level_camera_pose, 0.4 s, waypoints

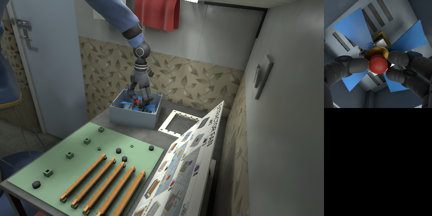R -72 448 806, -1 100 0, 68 1 -73, 27, tips 0 -26 159, 15 24 160, -15 24 160. Base. Camera 521, 6 50 86, 99 -11 0
R482612451499600500568501427027t500500500i500500500m500500500 B500500500

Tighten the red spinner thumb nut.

R482612451499600500565501424021t500499500i500493500m500494500
